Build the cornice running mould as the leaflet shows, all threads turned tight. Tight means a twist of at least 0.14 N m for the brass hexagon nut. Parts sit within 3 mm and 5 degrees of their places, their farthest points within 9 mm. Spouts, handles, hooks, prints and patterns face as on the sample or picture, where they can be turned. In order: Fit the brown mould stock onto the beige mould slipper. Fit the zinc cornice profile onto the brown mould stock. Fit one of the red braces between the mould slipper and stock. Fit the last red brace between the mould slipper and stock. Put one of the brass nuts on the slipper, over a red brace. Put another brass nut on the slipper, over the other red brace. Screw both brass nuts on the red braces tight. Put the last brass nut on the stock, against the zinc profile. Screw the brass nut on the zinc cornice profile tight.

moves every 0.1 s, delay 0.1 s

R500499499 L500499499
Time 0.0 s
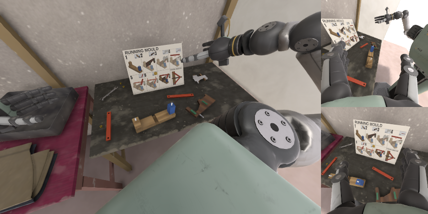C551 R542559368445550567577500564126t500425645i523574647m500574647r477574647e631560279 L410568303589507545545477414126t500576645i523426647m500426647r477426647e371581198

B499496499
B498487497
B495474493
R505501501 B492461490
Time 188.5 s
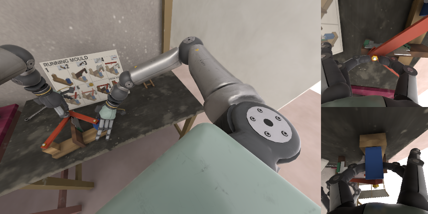C552 R419631319440571464552501414030t500475629i523587641m500523630r477577645e532550356 L378620332500600500560500420017t500518629i523401632m500484630r477403633e400534261

L501499497500467500500
hold
Li500499499
L500499498500500500500r500499499
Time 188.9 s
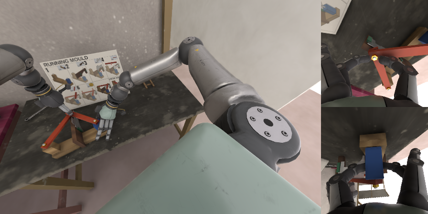C552 R419631319440571464552501414030t500475629i523587641m500523630r477577645e532550356 L378620332500600500586500449017t500518629i523398630m500484630r477398630e399535261

hold
hold
L502500498500503500500t500498500m500501500
L502501498500507500500t500495500m500505500
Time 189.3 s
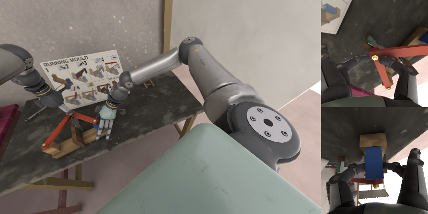C552 R419631319440571464552501414030t500475629i523587641m500523630r477577645e532550356 L378620332500600500585500448017t500518629i523398629m500484630r477399630e400535261

L501500499500511500500
L501499499500517500500t500501500m500501500
L501499498500532500500t500493496i500502502m500512493r500501500e504493501
L501499498500547500500t500483488i500505504m500525480r500503502
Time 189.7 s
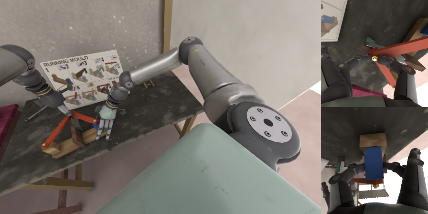C552 R419631319440571464552501414030t500475629i523587641m500523630r477577645e532550356 L378620332500600500573500431011t500516629i523398629m500487630r477399630e400535262

L501499498500554500500t500476481i500506505m500533468r500506505
L502499498500555500500t500478483i500506505m500531472r500506504
L502499498500555500500t500479485i500506505m500531475r500505503e503495500
L501499498500555500500t500482487i500507505m500528479r500503502e502501501
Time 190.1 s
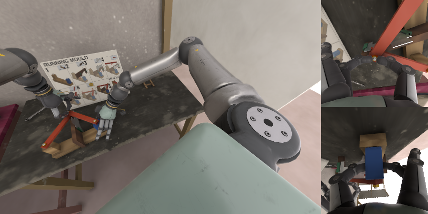C552 R419631319440571464552501414030t500475628i523587641m500523630r477577645e532550356 L379620332500600500491500400007t500513628i523404635m500489629r477410639e401529261

L501500498500554500500t500485490i500507505m500524484r500501501e501505502
L501500498500554500500t500488492i500507504m500519487e501504502
L501500498500555500500t500491495i500507504m500514492r500499499e502502502
L501500498500551501500t500494496i500507504m500510494e502504503
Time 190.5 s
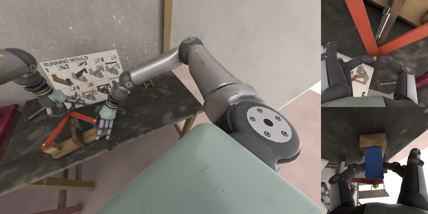C552 R419631319440571464552501414030t500475628i523587641m500523630r477577645e532550356 L379620332500600500428500430007t500514629i523412640m500489630r477412641e401529260

L501500499500532501500t500495497i500507504m500507496
L500500499500512500500t500496498i500507504m500505497r500502501
Lm500504498r500504502
Lm500506497
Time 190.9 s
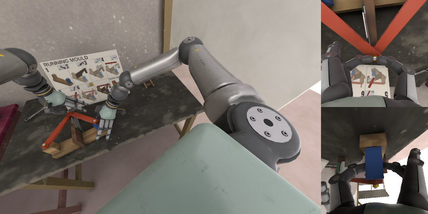C552 R419631319440571464552501414030t500475628i523587641m500523630r477577645e532550356 L379620332500600500407500463008t500514628i523419644m500489630r477413641e401529260

Lt500495497m500508495r500504502
Lt500496498m500507497r500502501
L501500498500497500500t500499499m500502499r500499500
L501500498500494500500t500501500i500499500m500499500r500498499
L501500498500489500500
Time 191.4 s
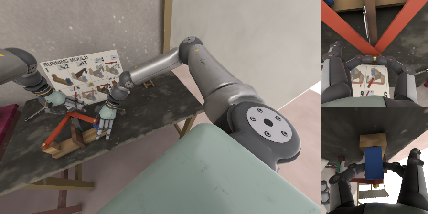C552 R419631319440571464552501414030t500475628i523587641m500523630r477577645e532550356 L379620332500600500408500460008t500514628i523421645m500489630r477416643e401529260

L501500498500483500500t500501500m500498500
L500500498500469500500t500502500
L500500498500455500500t500504500m500496500
L500500498501448500500t500504500e501512505
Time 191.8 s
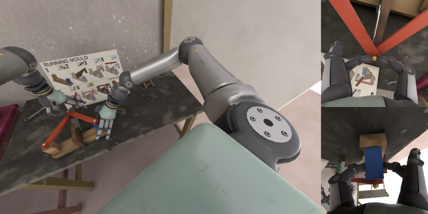C552 R419631319440571464552501414030t500475628i523587641m500523630r477577645e532550356 L379620332500600500428499430011t500515628i523420645m500487630r477415642e401531261

L500500498501447500500e501507503
L500499498501447499500t500501500i500494496r500495497e503504504
L500499498500447499500i500490494r500489493e504504504
L501499498500447500500i500483489r500488492e504503504
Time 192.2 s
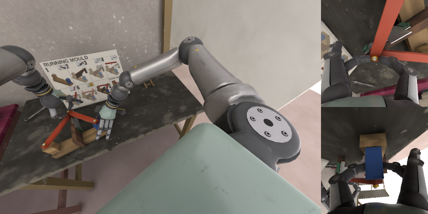C552 R419631319440571464552501414030t500475628i523587641m500523630r477577645e532550356 L378620332500600500509500400017t500518628i523416643m500484630r477411640e400534261

L501499498500447500500t500500501i500484489m500500501r500490493e503503503
L501499497500447500500r500494495e502504502
L500499497500450500500i500492494r500496496
L500500497500468500500r500496496
